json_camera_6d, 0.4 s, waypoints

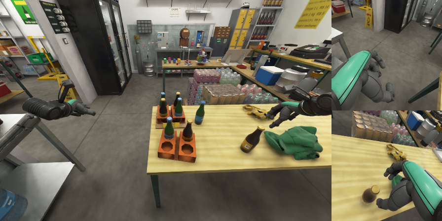R 488 46 509, -17 71 68, 53 -52 67, 59, tips 15 10 124, 24 84 125, 6 83 125, -10 41 66, -21 39 60. L -371 0 561, 41 30 86, 77 39 -50, 25, tips 17 -19 106, 17 -75 107, 6 -44 74, -10 -40 66, -21 -39 59. Base. Camera 593, 0 -79 -61
{"right": {"position": [0.488, 0.046, 0.509], "rotation": [-0.828, -0.481, 0.287, 0.532, -0.517, 0.670], "gripper": 0.059, "thumb": [0.015, 0.010, 0.124], "index": [0.024, 0.084, 0.125], "middle": [0.006, 0.083, 0.125], "ring": [-0.010, 0.041, 0.066], "little": [-0.021, 0.039, 0.060]}, "left": {"position": [-0.371, 0.000, 0.561], "rotation": [0.484, -0.873, 0.070, 0.772, 0.388, -0.503], "gripper": 0.025, "thumb": [0.017, -0.019, 0.106], "index": [0.017, -0.075, 0.107], "middle": [0.006, -0.044, 0.074], "ring": [-0.010, -0.040, 0.066], "little": [-0.021, -0.039, 0.059]}, "base": [0.000, 0.000, 0.000]}

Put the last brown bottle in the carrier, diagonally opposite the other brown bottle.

{"right": {"position": [0.480, 0.071, 0.535], "rotation": [-0.828, -0.481, 0.287, 0.532, -0.517, 0.670], "gripper": 0.047, "thumb": [0.015, 0.016, 0.124], "index": [0.024, 0.078, 0.125], "middle": [0.006, 0.077, 0.125], "ring": [-0.010, 0.041, 0.066], "little": [-0.021, 0.039, 0.060]}, "left": {"position": [-0.371, 0.000, 0.561], "rotation": [0.484, -0.873, 0.070, 0.772, 0.388, -0.503], "gripper": 0.025, "thumb": [0.016, -0.019, 0.106], "index": [0.017, -0.076, 0.107], "middle": [0.006, -0.044, 0.074], "ring": [-0.010, -0.040, 0.066], "little": [-0.021, -0.039, 0.059]}, "base": [0.000, 0.000, 0.000]}
